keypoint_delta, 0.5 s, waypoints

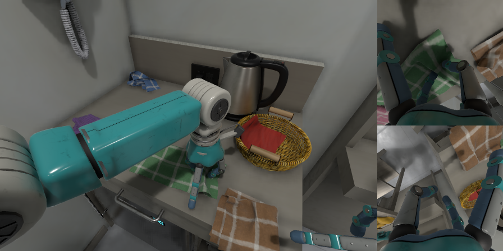R 248 295 78, 3 94 34, 11 -34 93, 18, tips 0 -15 123, 96 0 109, 0 16 123, -96 0 109. L 41 391 263, 6 100 -1, 93 -6 -36, 15, tips 0 14 123, 96 0 108, 0 -14 122, -94 0 111. Base. Head 13 41. Camera 533, 0 66 75, 100 0 0

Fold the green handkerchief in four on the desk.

R500500500499502496500498504i500500500m500500500r500500500 L498504500488501504513500494t500491500i500500500m500505501r497500497 B500500500 E501500
